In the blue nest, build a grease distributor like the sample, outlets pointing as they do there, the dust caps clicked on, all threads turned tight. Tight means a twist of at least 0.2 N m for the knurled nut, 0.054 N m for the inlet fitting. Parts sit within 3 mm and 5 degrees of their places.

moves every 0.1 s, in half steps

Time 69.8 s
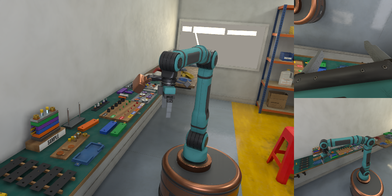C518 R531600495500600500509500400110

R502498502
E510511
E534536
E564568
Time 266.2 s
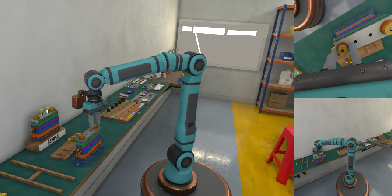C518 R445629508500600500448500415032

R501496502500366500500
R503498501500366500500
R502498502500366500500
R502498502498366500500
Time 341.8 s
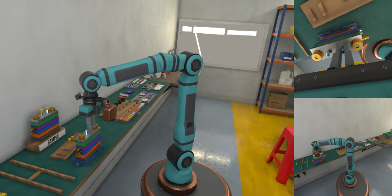C518 R442629499500600500536500593010

R503498501500628500500
R503498501500630500500
R501498501500632500500
R502498501500632500500
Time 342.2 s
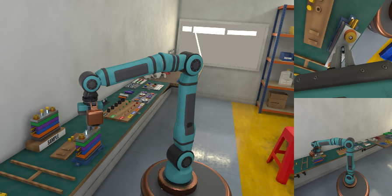C518 R442629499500600500595500531010

R502498501499632502500
R502498500500632502500
R500498500500632502500
R500498500500634500500
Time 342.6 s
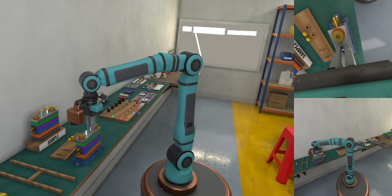C518 R442629499500600500593500462010

R500498500500634500500
R500498500501632502500
R500498500501632501500
R500498500501632503500
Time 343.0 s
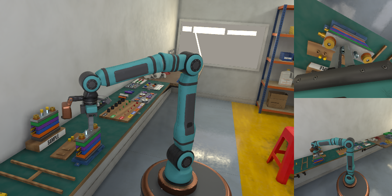C518 R443629499501600500527500404010

R500498500499634502500
R500498502500632502500
R500498502500632500500
R500498502500632500500
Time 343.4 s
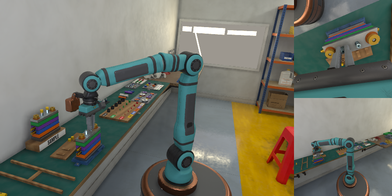C518 R443629499500600499450500414010

R501498502501632502500
R501498502501632502500
R500498503500632500500
R501498503500634500500
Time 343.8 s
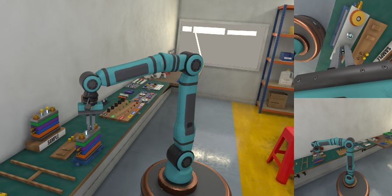C518 R442629499500600500406500467010

R501498503500634500500
R502498502500632500500
R500498502500632500500
R501498502500608500500
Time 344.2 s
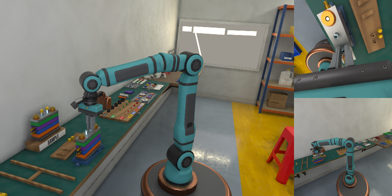C518 R442629499499600500411500545010

R501498502500566500500
hold
hold
hold
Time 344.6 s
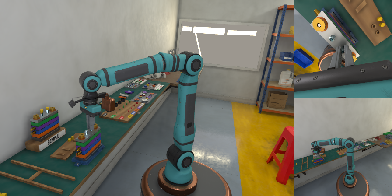C518 R442629499500600500427500569010

R501498501500500500510
R501498501500500500508
hold
hold
R503498503500492500500
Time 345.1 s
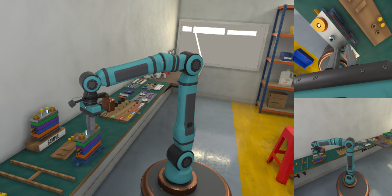C518 R442629499500600500427500569018

R503498503500456500500
R501498501500414500500
R501496502500382500500
R501496502500372500500
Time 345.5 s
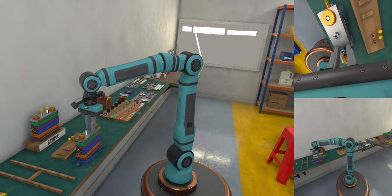C518 R442629499500600500406500534018

R503498501500368500500
R502498502500368500500
R502498500500368500500
R502498500500370502500
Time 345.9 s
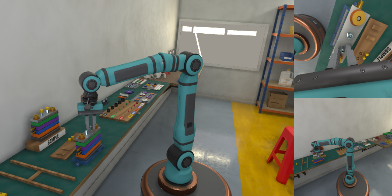C518 R442629499500600500410500457018

R502498501499370502500
R502498501499370502500
R501496501500368500500
R501498502500368500500
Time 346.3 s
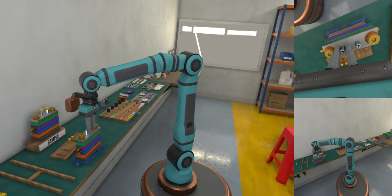C518 R442629499500600500468500405018

R503498501500368500500
R502498502500370500500
R502496502498370500500
R501496502498370499500
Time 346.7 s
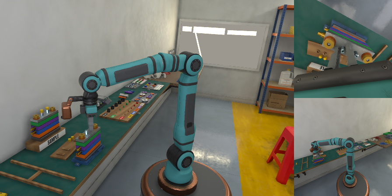C518 R442629499500600500545500411018

R501498503498368499500
R502498501500368500500
R501498502500368500500
R503498501500370500500
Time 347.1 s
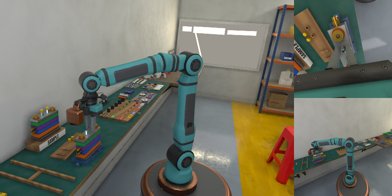C518 R442629499500600500595500470018

R503498501498370501500
R502498502498370500500
R502498502500368500500
R501496502500368500500
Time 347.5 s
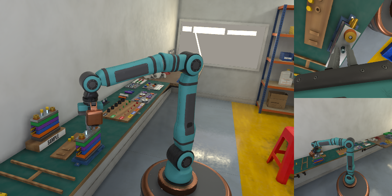C518 R442629499500600500588500547018

R502498501500368500500
R502496501500376500500
R501498502500408500500
R501498502502444499482
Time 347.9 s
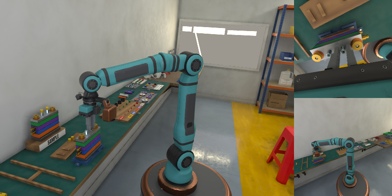C518 R442629499500600500533501594018

hold
R502498499500492500500
hold
R502498501500508500500
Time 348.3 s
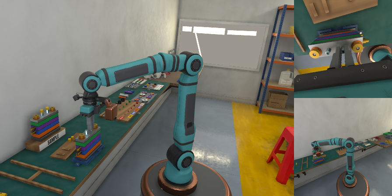C518 R442629499500600500523500597010

R502498501500546500500
R502498501500588500500
R503498501500620500500
R501498502500630500500
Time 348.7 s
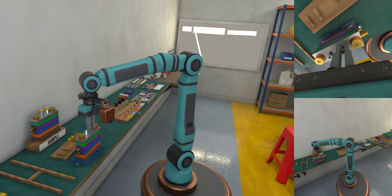C518 R442629499500600500553500585010

R501498502500632500500
R502498501500632500500
R502498501500632500500
R500498500499632502500
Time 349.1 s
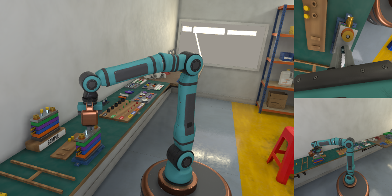C518 R442629499500600500599500511010

R500498500500632502500
R500498500500632502500
R500498500501632502500
R500498500501634502500
